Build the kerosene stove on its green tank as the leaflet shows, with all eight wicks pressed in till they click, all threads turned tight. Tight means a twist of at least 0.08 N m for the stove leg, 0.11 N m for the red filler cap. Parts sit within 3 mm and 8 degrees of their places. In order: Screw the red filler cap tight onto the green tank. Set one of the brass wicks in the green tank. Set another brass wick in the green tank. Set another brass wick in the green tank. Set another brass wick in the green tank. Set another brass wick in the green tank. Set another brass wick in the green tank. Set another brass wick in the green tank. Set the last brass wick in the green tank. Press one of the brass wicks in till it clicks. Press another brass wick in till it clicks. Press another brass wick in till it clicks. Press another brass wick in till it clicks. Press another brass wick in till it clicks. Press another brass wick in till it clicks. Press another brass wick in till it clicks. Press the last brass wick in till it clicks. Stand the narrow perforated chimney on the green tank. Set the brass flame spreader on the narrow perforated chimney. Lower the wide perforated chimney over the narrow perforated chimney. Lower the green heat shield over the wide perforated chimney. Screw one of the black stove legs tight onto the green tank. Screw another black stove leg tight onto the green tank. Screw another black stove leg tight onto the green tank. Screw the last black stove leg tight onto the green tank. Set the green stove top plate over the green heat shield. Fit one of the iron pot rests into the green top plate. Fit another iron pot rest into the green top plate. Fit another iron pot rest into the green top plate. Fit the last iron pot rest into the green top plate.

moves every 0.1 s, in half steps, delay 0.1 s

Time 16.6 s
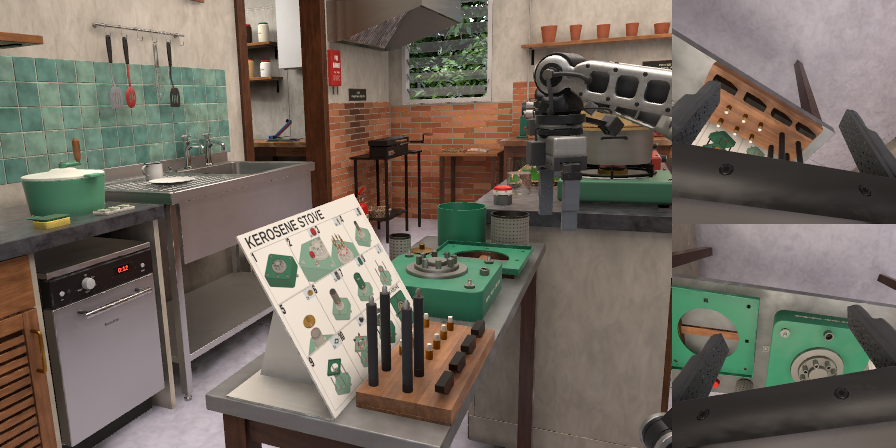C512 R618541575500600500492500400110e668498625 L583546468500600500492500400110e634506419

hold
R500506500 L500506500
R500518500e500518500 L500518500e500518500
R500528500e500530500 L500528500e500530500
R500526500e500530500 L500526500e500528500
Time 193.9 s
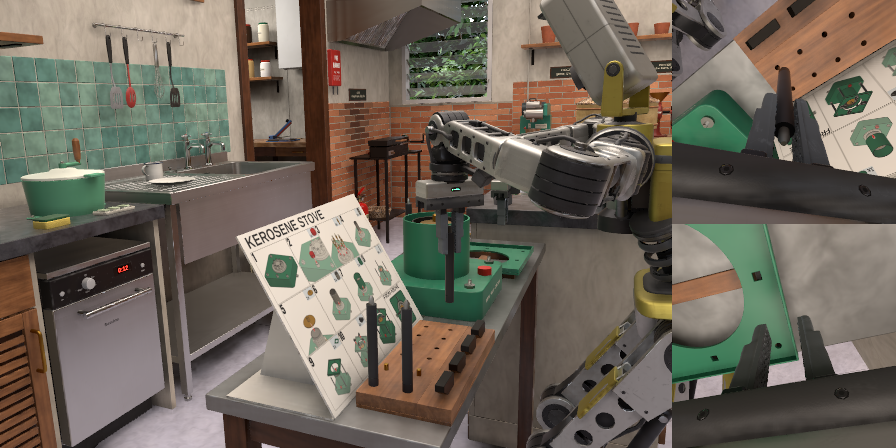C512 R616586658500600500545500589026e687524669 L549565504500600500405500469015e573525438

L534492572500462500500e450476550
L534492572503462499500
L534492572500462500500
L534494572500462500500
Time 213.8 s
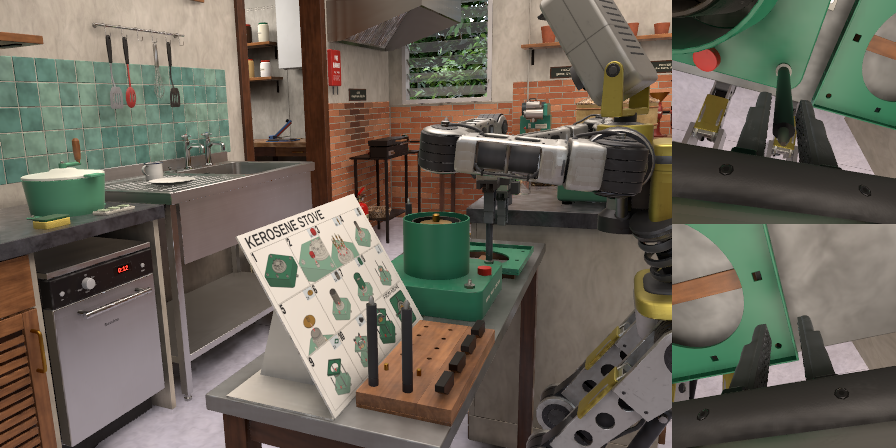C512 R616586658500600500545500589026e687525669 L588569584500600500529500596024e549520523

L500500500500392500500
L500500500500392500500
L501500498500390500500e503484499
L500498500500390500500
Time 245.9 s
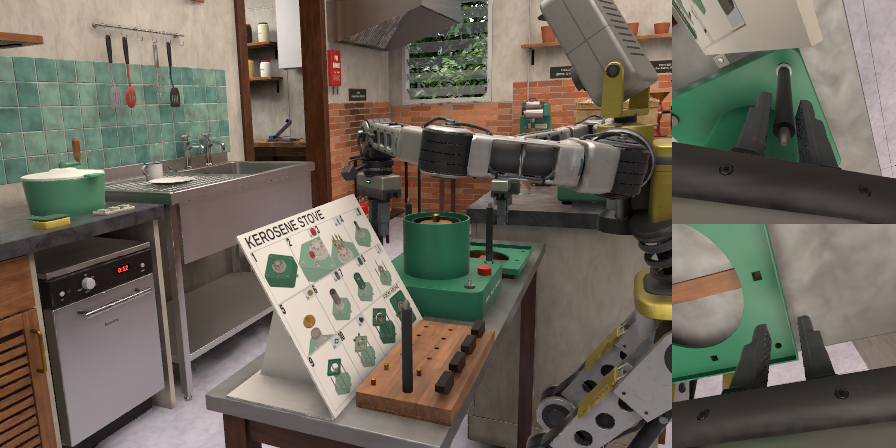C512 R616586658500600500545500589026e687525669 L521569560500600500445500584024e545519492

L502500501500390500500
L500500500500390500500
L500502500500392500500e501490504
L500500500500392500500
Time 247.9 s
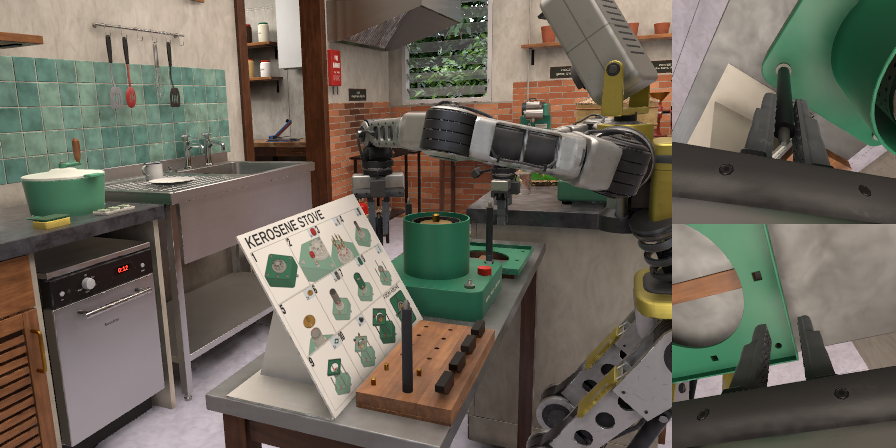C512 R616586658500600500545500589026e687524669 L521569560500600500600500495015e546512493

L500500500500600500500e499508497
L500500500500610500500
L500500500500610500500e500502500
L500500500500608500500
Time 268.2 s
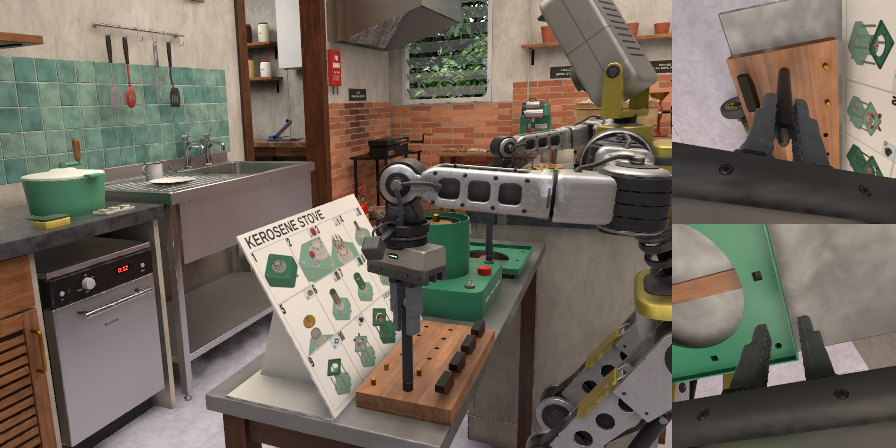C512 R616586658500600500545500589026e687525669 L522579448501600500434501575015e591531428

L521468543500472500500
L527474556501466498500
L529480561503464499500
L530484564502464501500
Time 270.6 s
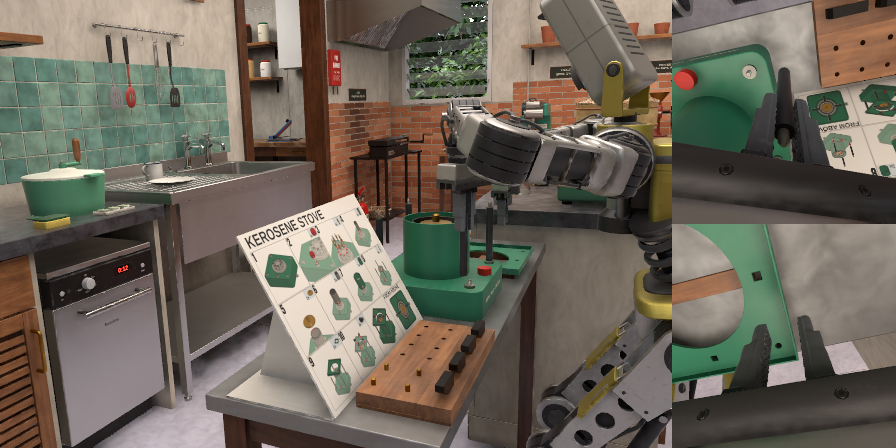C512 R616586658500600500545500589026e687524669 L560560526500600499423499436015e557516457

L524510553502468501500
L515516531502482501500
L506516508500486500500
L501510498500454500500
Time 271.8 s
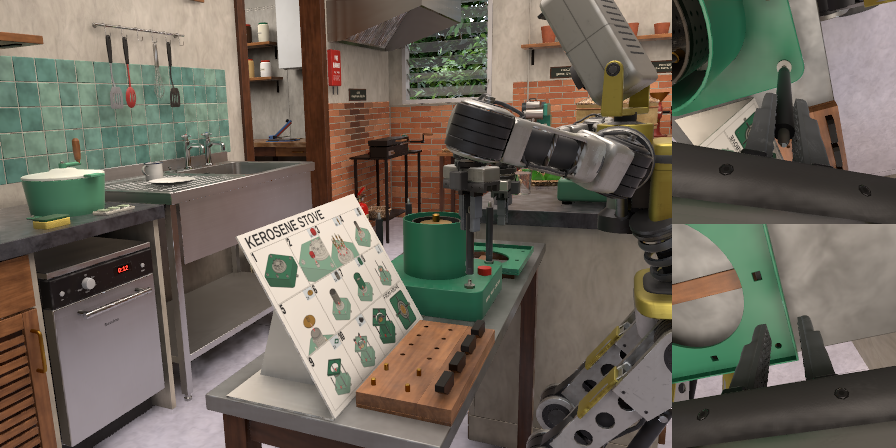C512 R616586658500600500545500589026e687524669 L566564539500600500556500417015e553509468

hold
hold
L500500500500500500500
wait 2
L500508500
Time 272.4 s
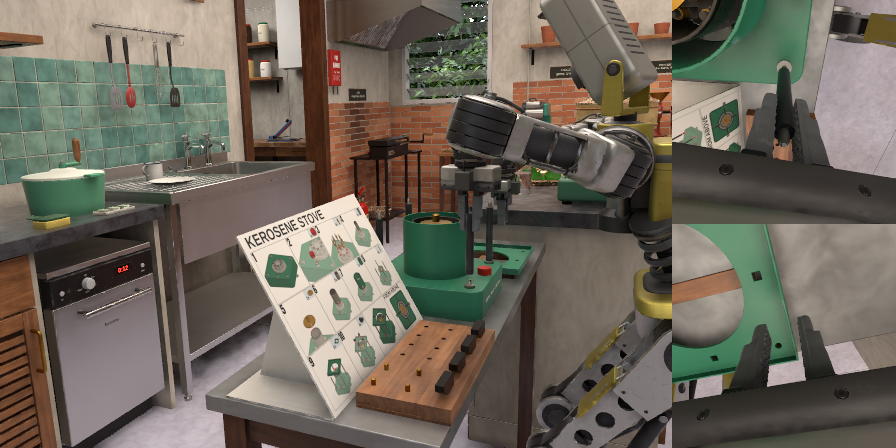C512 R616586658500600500545500589026e687524669 L566564539500600500582500443015e553508468

L500514500
L501514498
L501512498500508500500
L500508500500544500500
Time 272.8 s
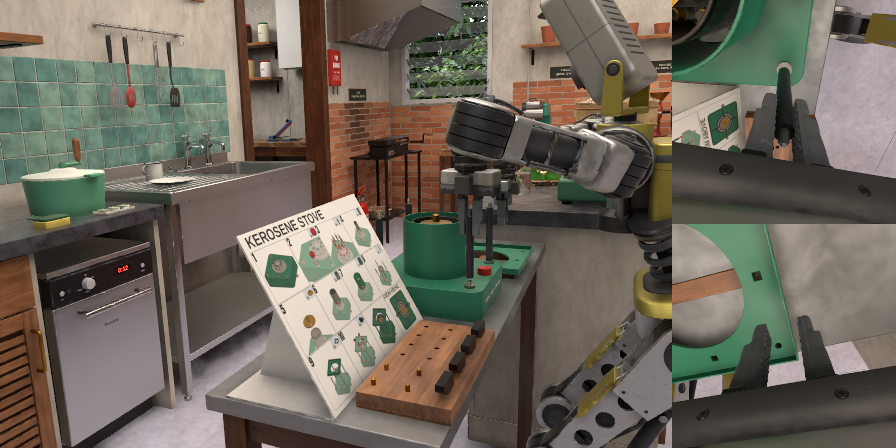C512 R616586658500600500545500589026e687524669 L566566539500600500582500443015e553509468

L500504500500584500500e498508499
L501502498500604500500
L503502499500606500500
L502502501500606500500e497510503
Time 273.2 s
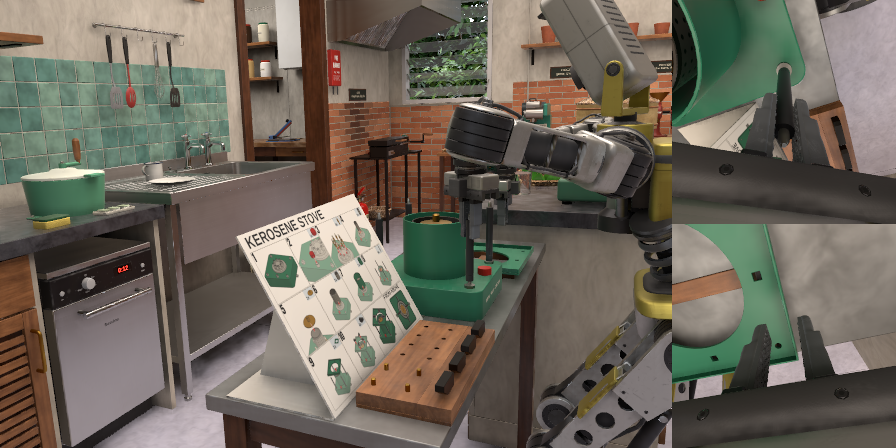C512 R616586658500600500545500589026e687524669 L566567539500600500541500409015e552511468

L502502501500606500500
L499502502500606500500
L497502501500608500500e499506504
L498502499500608500500
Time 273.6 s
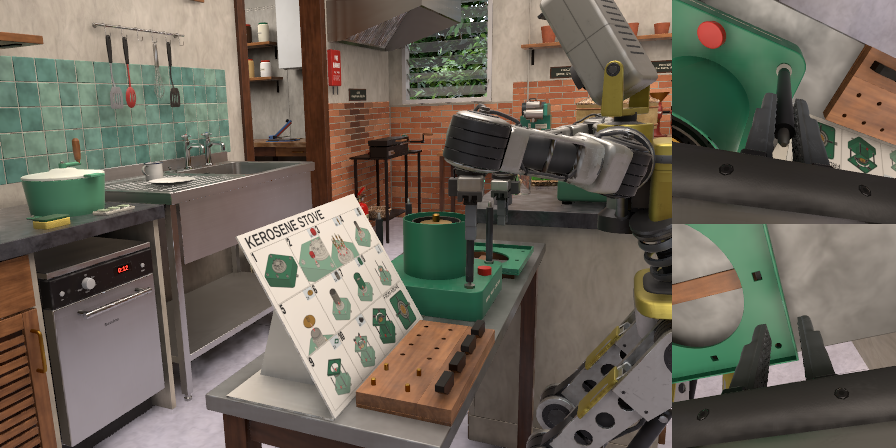C512 R616586658500600500545500589026e687524669 L566568539500600500462500407015e551514468

L500502500500606500500
L500502500500606500500
L500504500500606500500e498506499
L500504500500608500500
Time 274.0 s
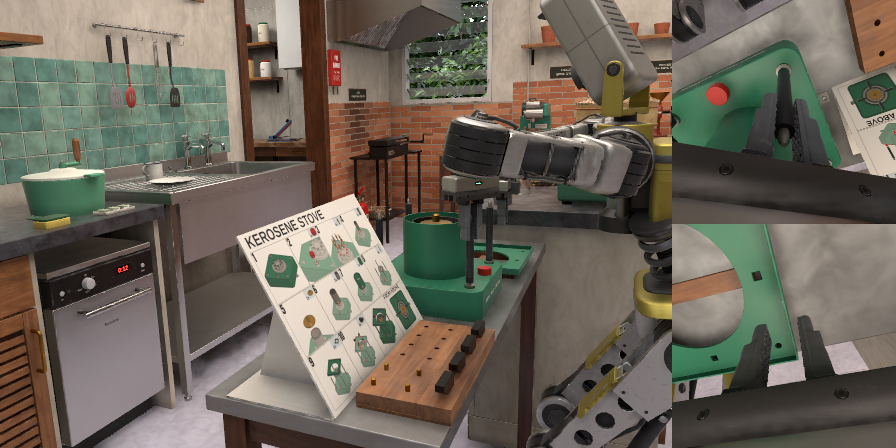C512 R616586658500600500545500589026e687524669 L566568539500600500407500464015e551516468

L500504500500608500500
L500504500500606500500
L500504500500606500500e499508497
L500504500501608498500
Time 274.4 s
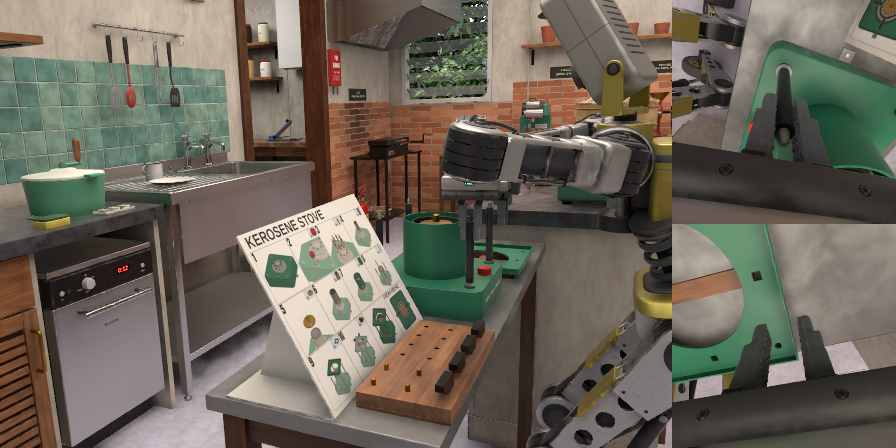C512 R616586658500600500545500589026e687524669 L566568539500600500406500534015e551518468

L500504500501608498500
L500504500500606500500e499506497
L500504500500606500500
L500504500500608500500
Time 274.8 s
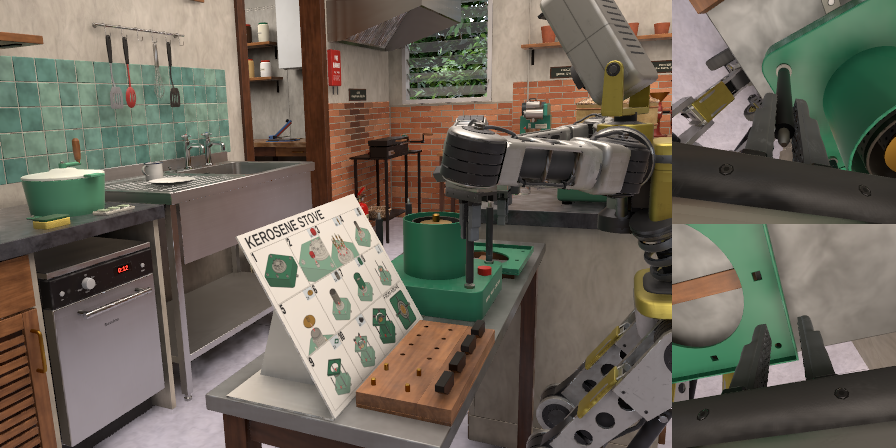C512 R616586658500600500545500589026e687524669 L566568539500600500469500595015e550520468

L500504500501608498500
L500504500500606500500e499506502
L500504500500606500500
L500504500500608500500
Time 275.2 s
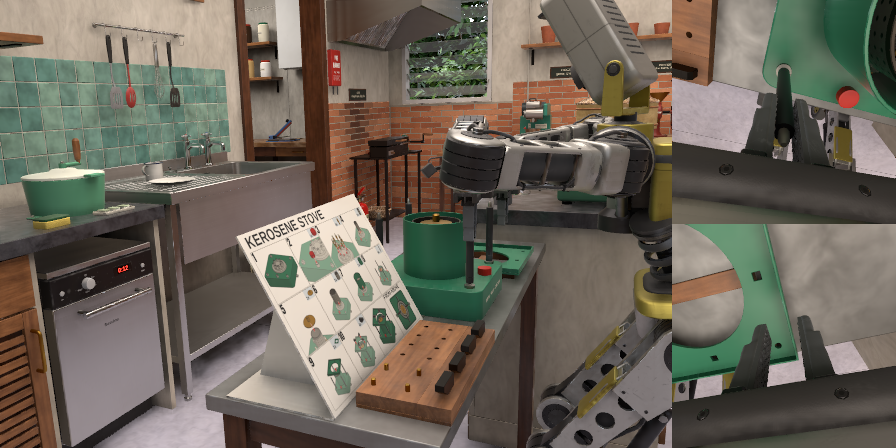C512 R616586658500600500545500589026e687524669 L566568539500600500548500588015e550521469

L500504500500608500500
L500504500500606500500e500504500
L500504500500598500500
L500504500500562500500
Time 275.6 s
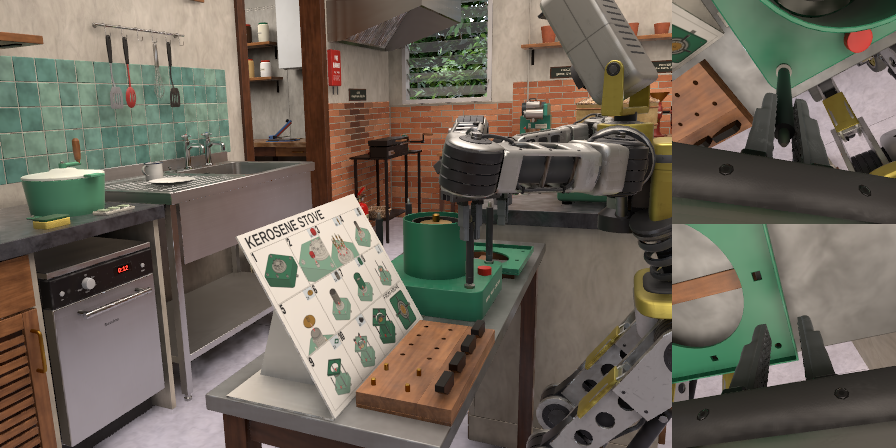C512 R616586658500600500545500589026e687524669 L566568539500600500597500525015e550523469

L500504500500522500500
hold
hold
L500500500
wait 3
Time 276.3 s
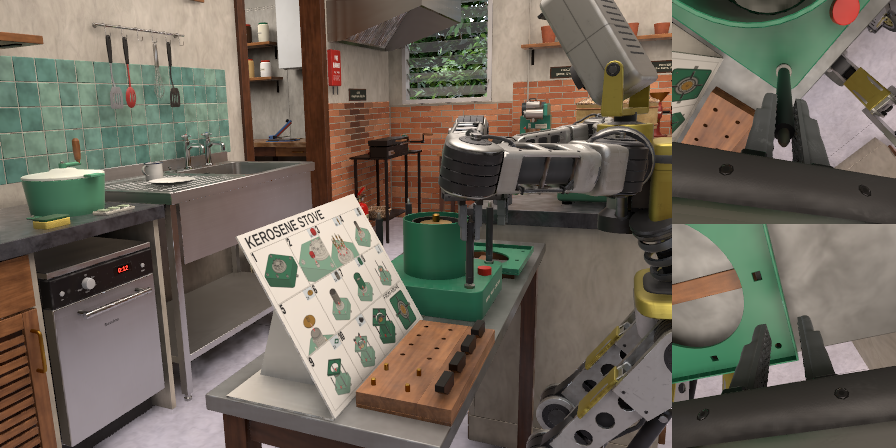C512 R616586658500600500545500589026e687524669 L566568539500600500600500497015e550523469

L500502500500454500510
L500504500500408500509
L500502500500392500500
L500500500500392500500e502488501
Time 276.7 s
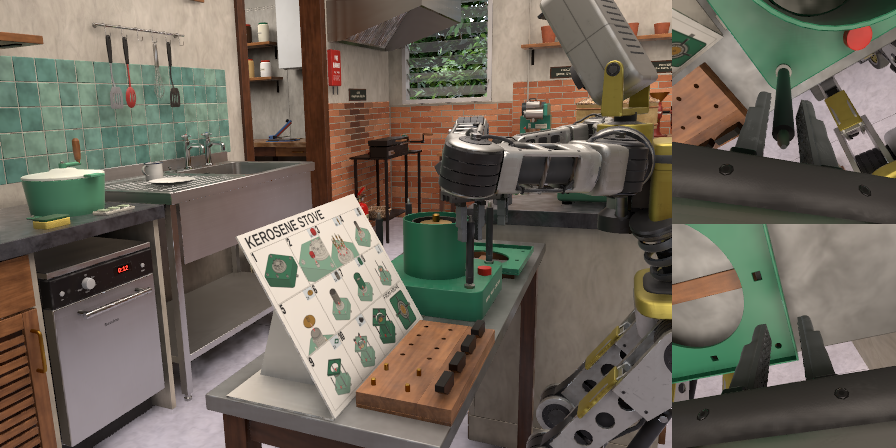C512 R616586658500600500545500589026e687524669 L566569539500600500591500541024e550523469

L500500500500392500500
L500500500500392500500
L500500500500392500500
L500500500500392500500e502488501
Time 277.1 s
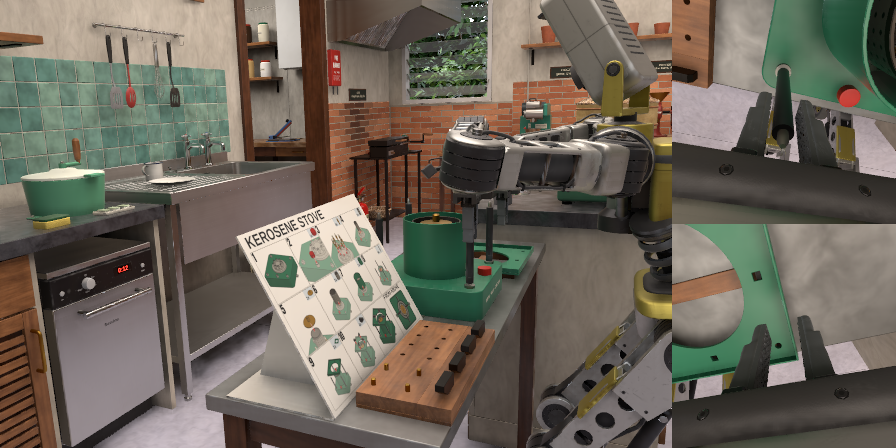C512 R616586658500600500545500589026e687524669 L566569539500600500542500591024e550522469

L500500500500390500500
L500500500500390500500
L501500498500392500500
L500500500500392500500e503486499
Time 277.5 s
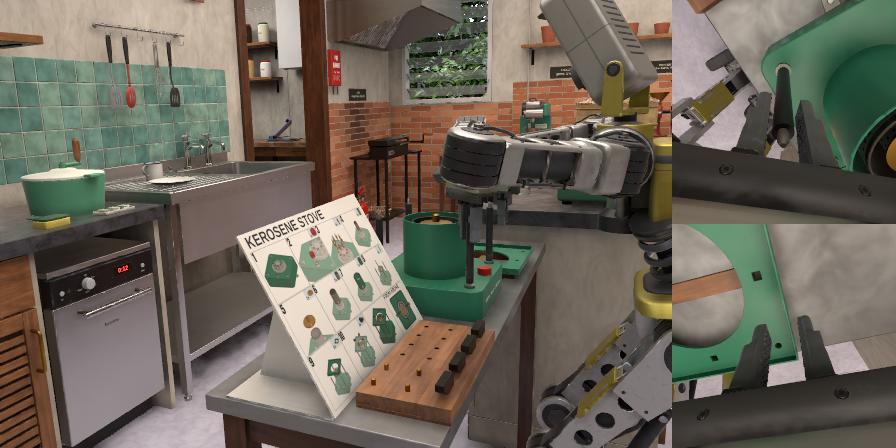C512 R616586658500600500545500589026e687524669 L566569539500600500461500592024e550520469

L500500500500392500500
L500498500500392500500
L500498500500390500500
L500500500500390500500
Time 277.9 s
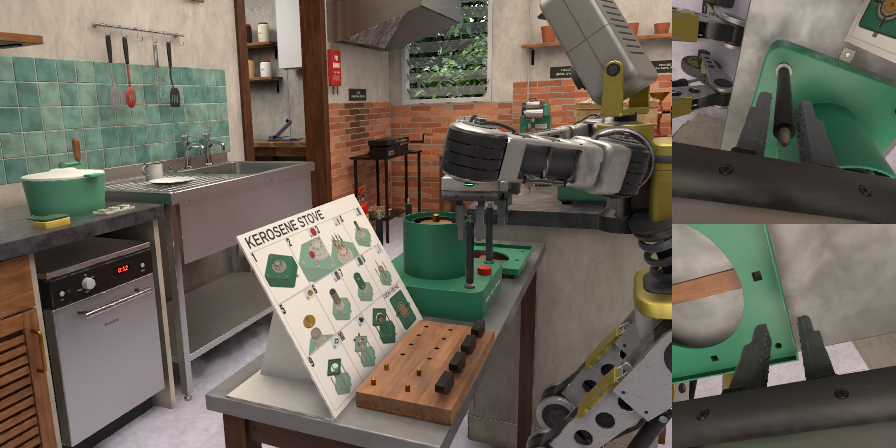C512 R616586658500600500545500589026e687524669 L566569539500600500403500524024e551518468

L500500500500392500500e503488499
L500500500500392500500
L500500500500392500500
L500500500500392500500
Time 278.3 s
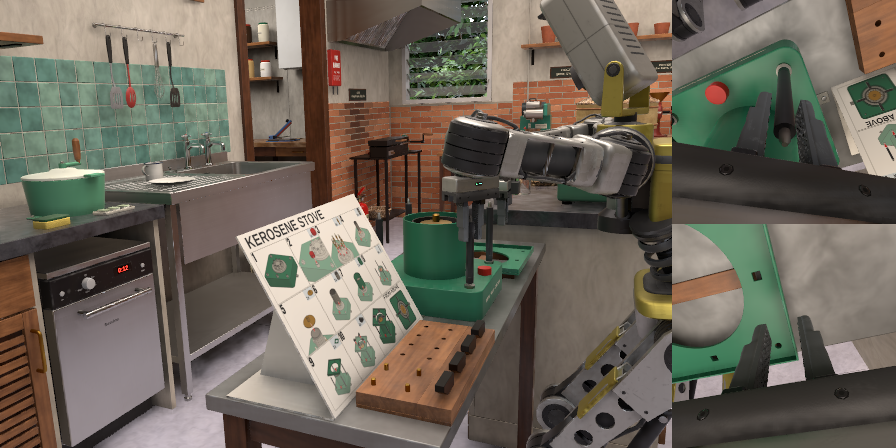C512 R616586658500600500545500589026e687524669 L566569539500600500417500444024e551516468

L500500500502392501500e504488495
L500500500502392501500
L500500500500390500500
L500500500500390500500
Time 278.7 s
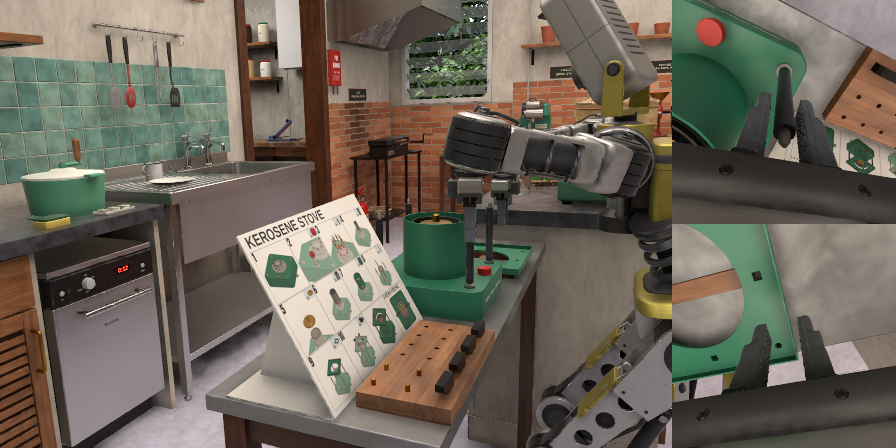C512 R616586658500600500545500589026e687524669 L566569539500600500474500403024e552514468

L500500500500392500500e503486497
L500498500500392500500
L500498500500392500500
L500500500500406500476
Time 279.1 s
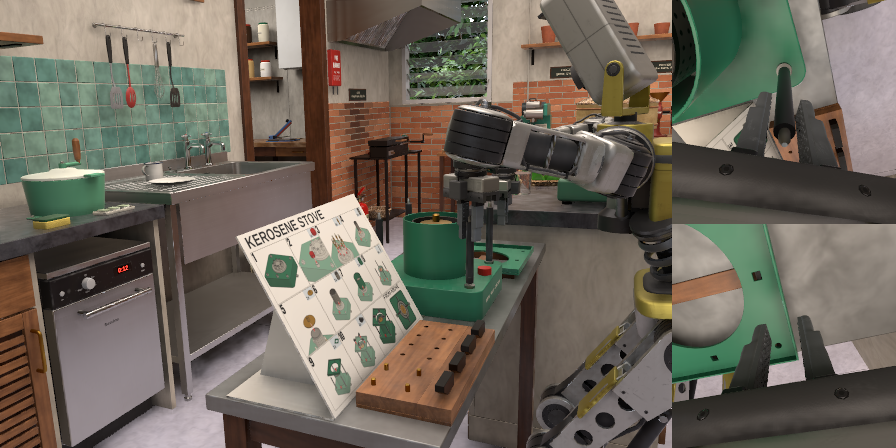C512 R616586658500600500545500589026e687524669 L566568539500600500554500416024e552512468

L500500500500484500500
L500500500500566500500e499504497
L500500500500602500500
L500500500500610500500
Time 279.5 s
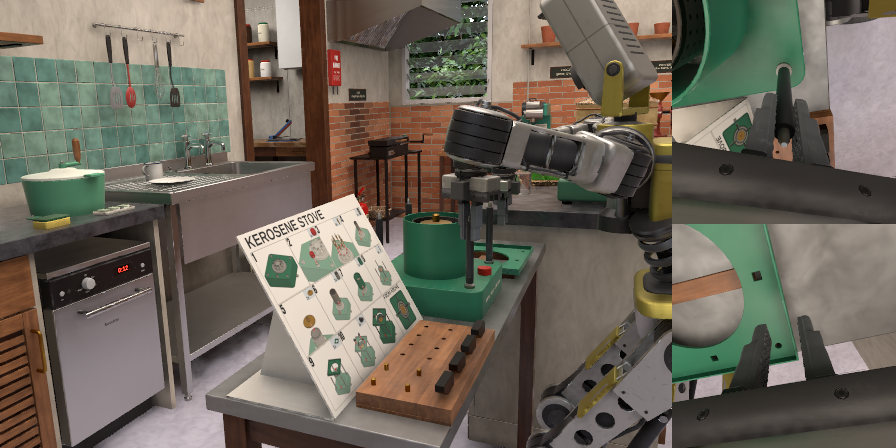C512 R616586658500600500545500589026e687524669 L566568539500600500565500424015e552512468

L500500500501610498500e499508497
L500500500500610500500
L500500500500610500500
L500500500500610500500
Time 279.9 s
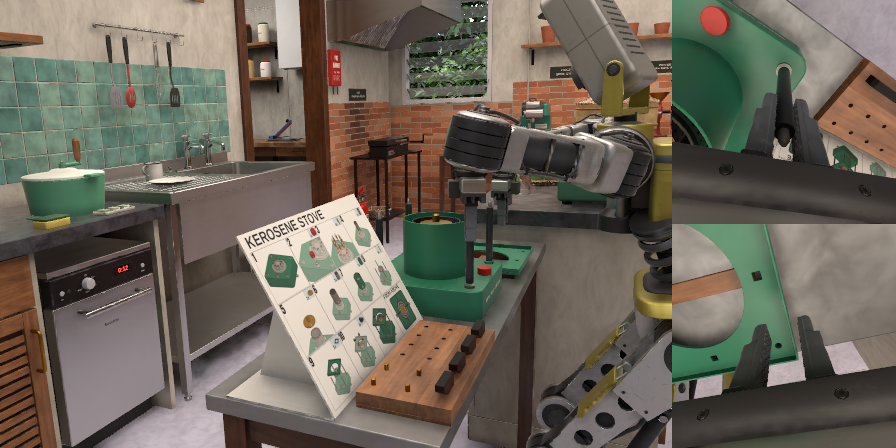C512 R616586658500600500545500589026e687524669 L566569539500600500477500403015e552514468

L500500500500610500500e499504502
L500500500500610500500
L500500500500608500500
L500500500500608500500
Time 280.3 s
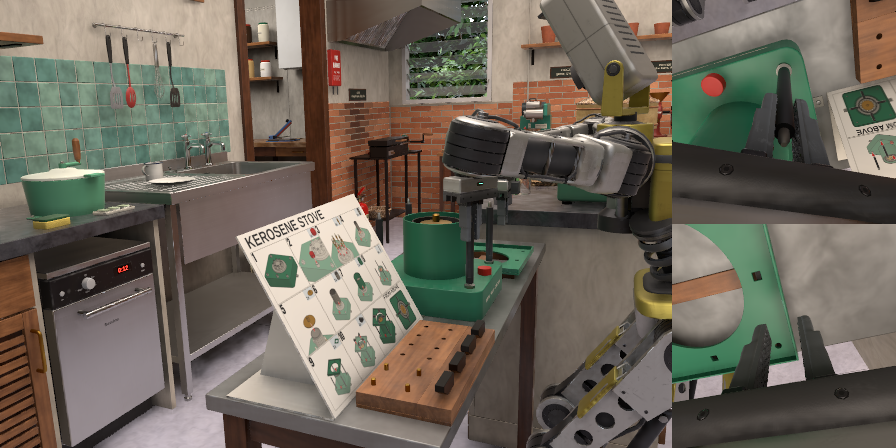C512 R616586658500600500545500589026e687524669 L566569539500600500413500451015e551516468

L500500500500610500500e499508504
L500500500500610500500
L500500500500610500500
L500500500500610500500e499504502
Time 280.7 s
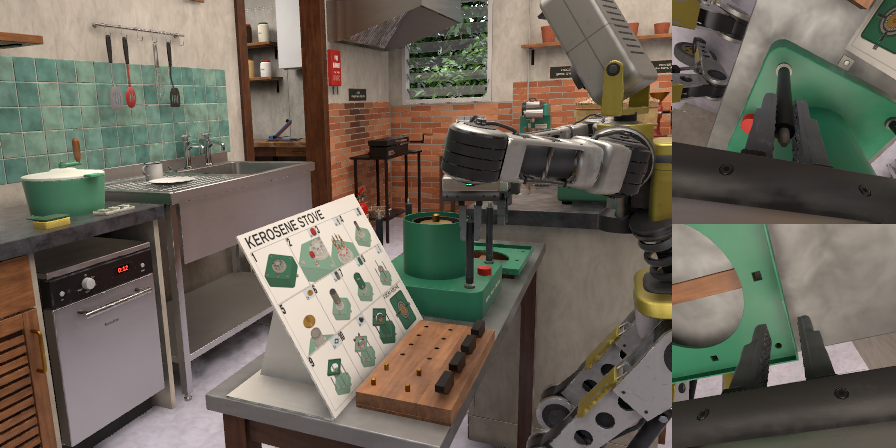C512 R616586658500600500545500589026e687524669 L566569539500600500405500532015e551518468

L502500501500610500500
L502500501500610500500
L500500500500610500500
L500500500500610500500e499504502
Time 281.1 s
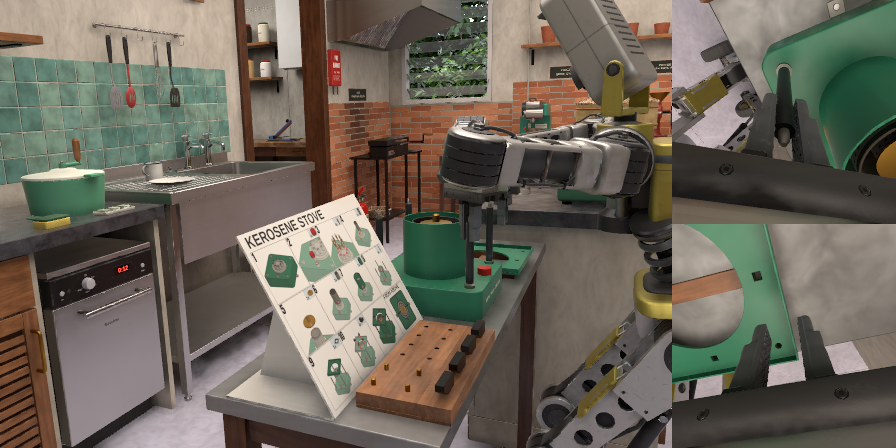C512 R616586658500600500545500589026e687524669 L566569539500600500460500592015e550520468

L500500500500610500500
L500500500500610500500
L500500500500610500500
L502500501500610500500e499504504
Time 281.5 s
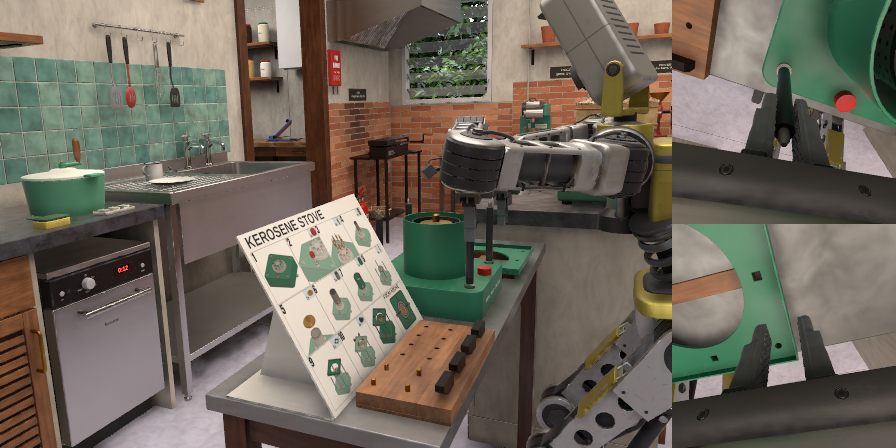C512 R616586658500600500545500589026e687524669 L566569539500600500532500595015e550522469

L502500501500610500500
L500500500500610500500
L500500500500610500500
L500500500500602500500e500500500
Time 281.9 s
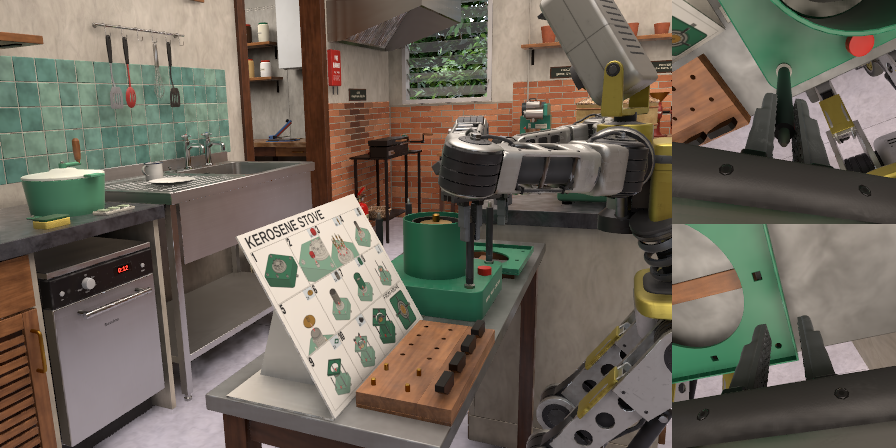C512 R616586658500600500545500589026e687524669 L566569539500600500592500540015e550523469

L500500500500562500500
L500500500500522500500
hold
hold
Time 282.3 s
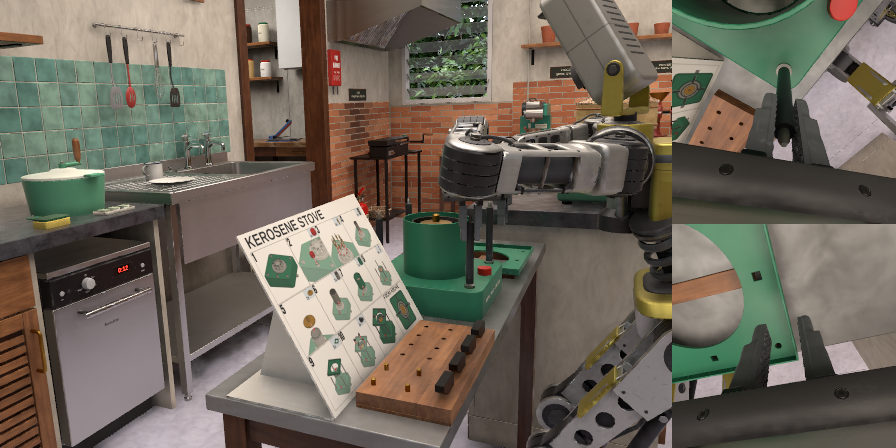C512 R616586658500600500545500589026e687524669 L566569539500600500600500491015e550524469

L500500500500452500510
L500500500500406500509
L500500500500392500500
L500500500500390500500
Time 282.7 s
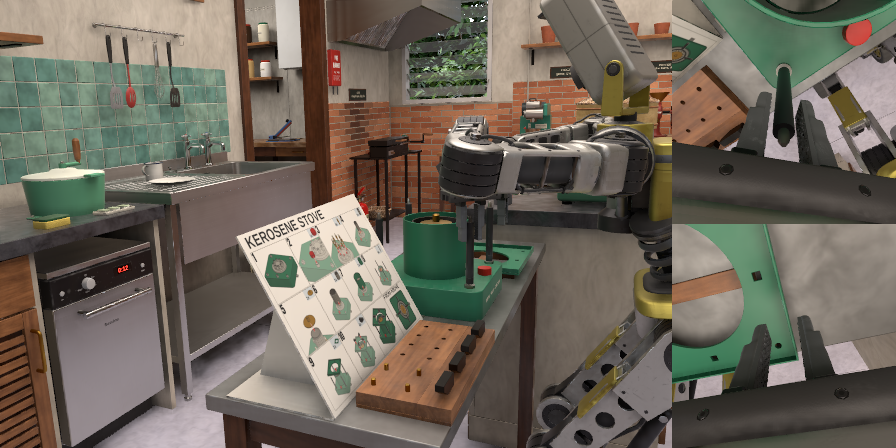C512 R616586658500600500545500589026e687524669 L566569539500600500597500526024e550523469

L500500500500390500500e502488494
L500500500500390500500
L500500500500390500500
L500500500500390500500
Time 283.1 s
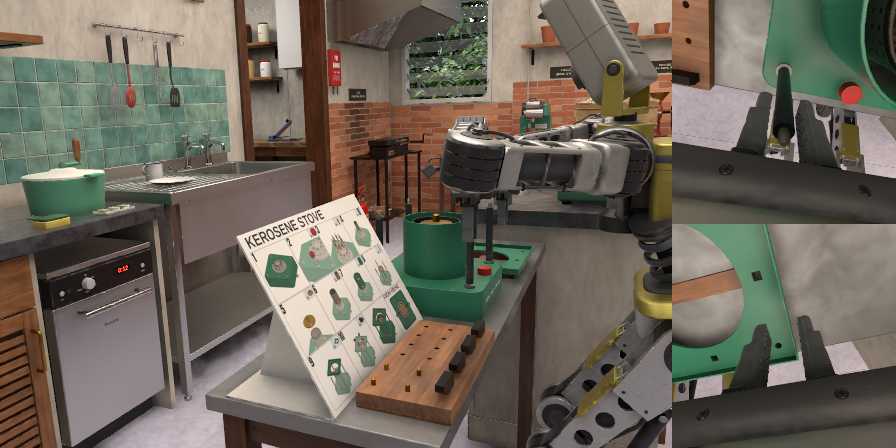C512 R616586658500600500545500589026e687524669 L566569539500600500536500593024e550522469

L500500500500390500500e503488499
L500500500500390500500
L500500500500390500500
L500500500500392500500
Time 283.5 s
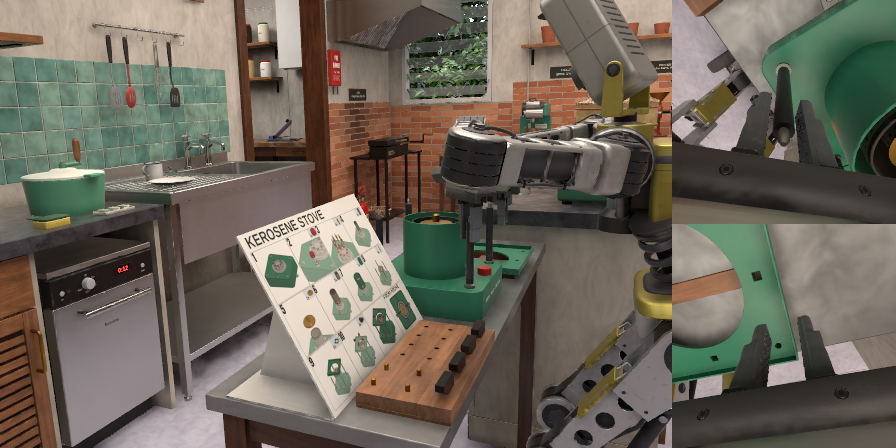C512 R616586658500600500545500589026e687524669 L566569539500600500454500589024e550520468

L500500500500392500500e502488501
L500500500500390500500
L500500500498390499500
L500500500500390500500
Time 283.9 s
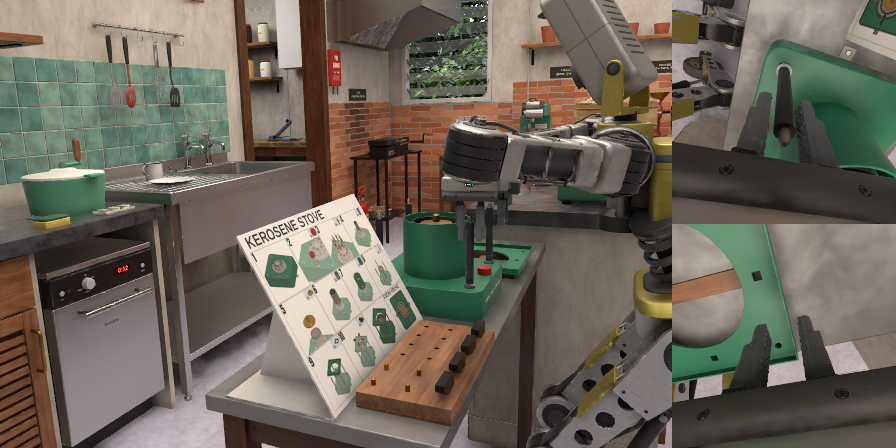C512 R616586658500600500545500589026e687524669 L566569539500600500403500526024e551518468

L500500500500390500500e503490499
L500500500500390500500
L500500500500390500500
L500500500500390500500e503488499
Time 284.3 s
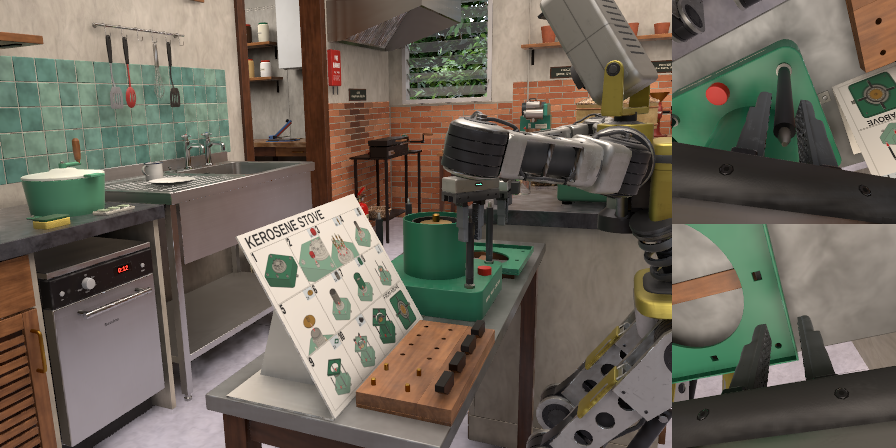C512 R616586658500600500545500589026e687524669 L566569539500600500411500455024e551516468

L500500500500390500500
L500498500500390500500
L500500500500392500500
L500500500500392500500e503486497
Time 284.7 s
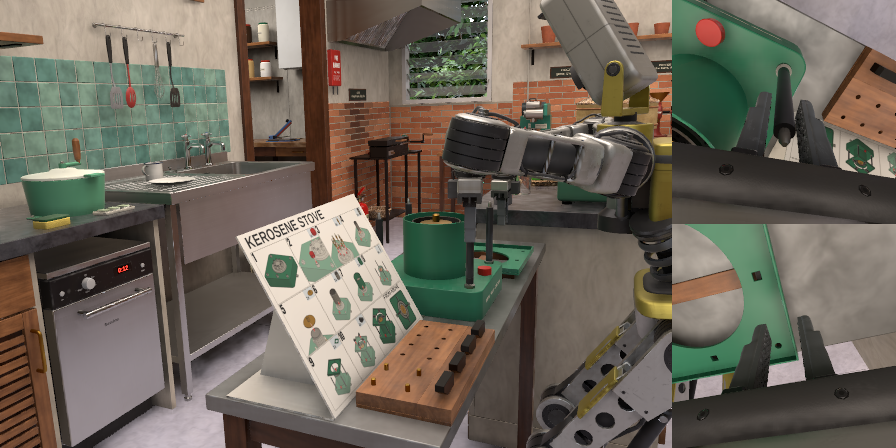C512 R616586658500600500545500589026e687524669 L566569539500600500484500401024e551515468

L500500500500390500500
L500500500500390500500
L500500500502390501500
L502500501502406501476e504488499
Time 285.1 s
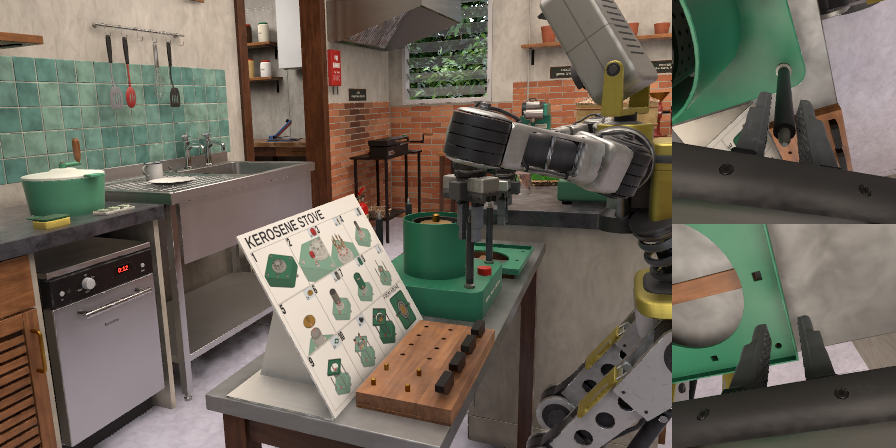C512 R616586658500600500545500589026e687524669 L566569539500600499554500416024e552512468

L502500501500484500500
L500500500500566500500
L500500500500602500500
L500500500500610500500
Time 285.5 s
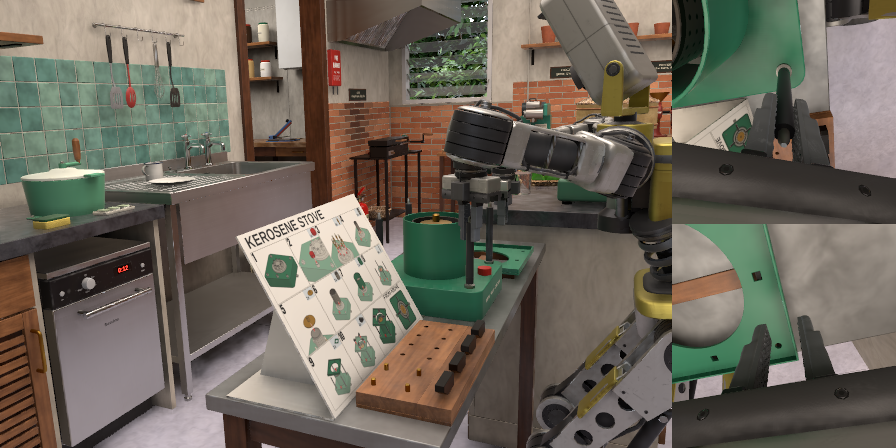C512 R616586658500600500545500589026e687524669 L566569539500600500566500425015e552512468

L500500500500610500500e498508499
L500500500500610500500
L500500500500610500500
L500500500500610500500e498508499
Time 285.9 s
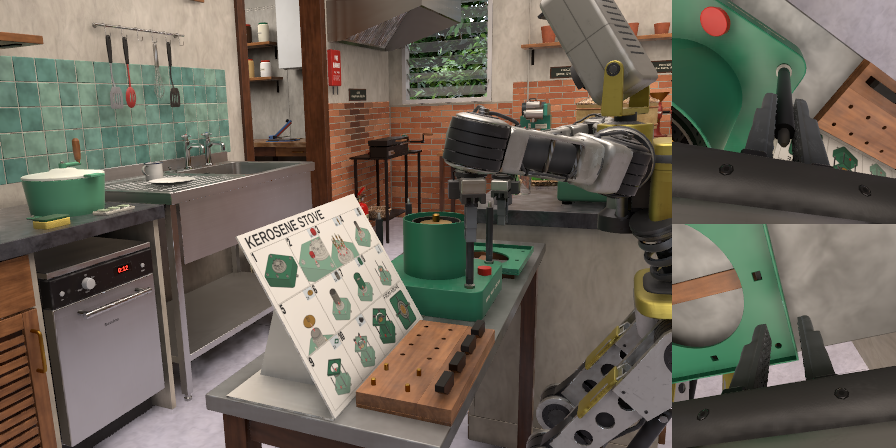C512 R616586658500600500545500589026e687524669 L566569539500600500478500402015e552514468

L500500500500610500500
L500500500500610500500
L500500500500608500500e499504502
L500500500500608500500
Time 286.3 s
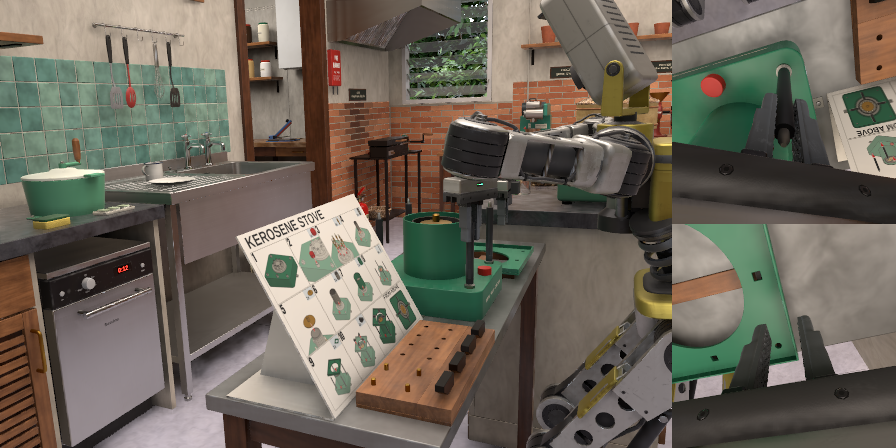C512 R616586658500600500545500589026e687524669 L566569539500600500413500451015e551517468

L499500502500610500500
L500500500500610500500
L502500501500610500500e499504504
L502500501500610500500
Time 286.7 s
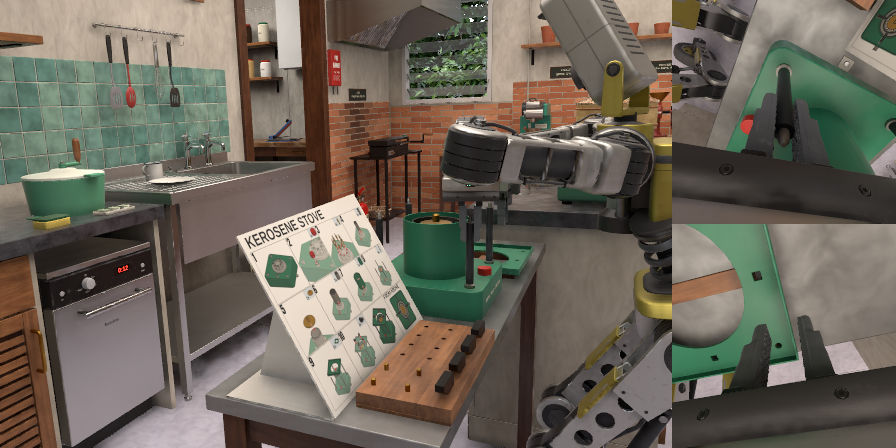C512 R616586658500600500545500589026e687524669 L566569539500600500402500521015e551518468

L502500501500610500500
L502500501500610500500
L502500501500610500500e499504502
L502500501500610500500
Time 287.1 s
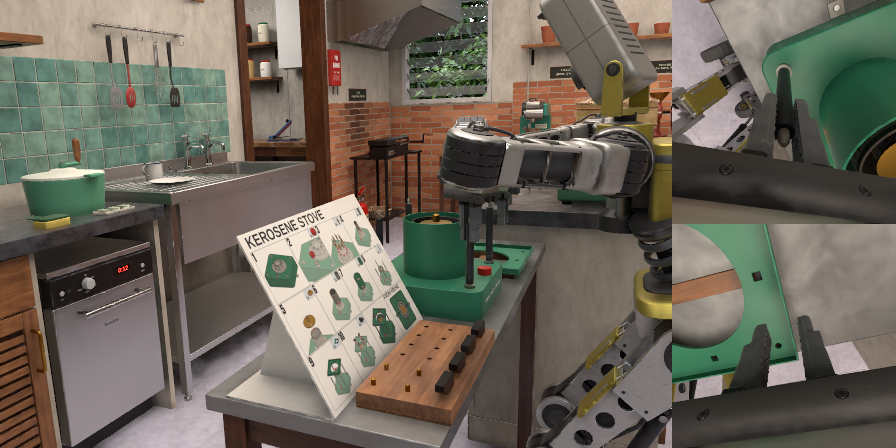C512 R616586658500600500545500589026e687524669 L566569539500600500460500592015e550520469

L502500501500610500500
L502500501500610500500
L502500501500610500500e499502502
L502500501500610500500
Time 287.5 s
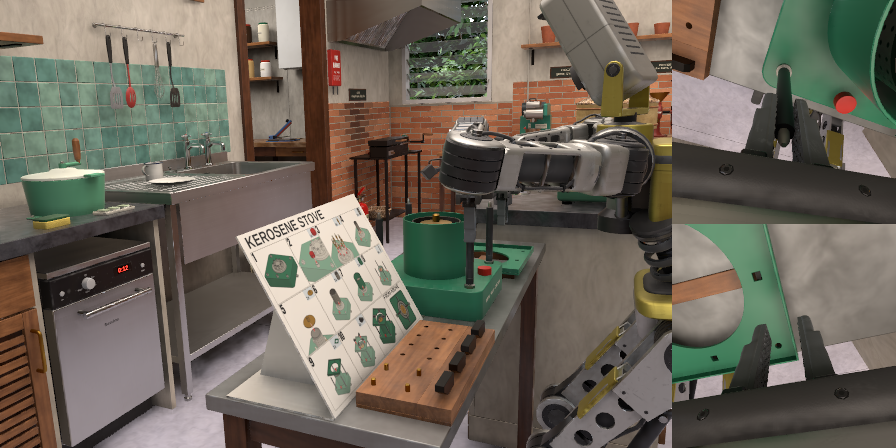C512 R616586658500600500545500589026e687524669 L566569539500600500541500591015e550522469

L502500501500610500500
L502500501500610500500
L500500500500610500500
L500500500500602500500e500502500
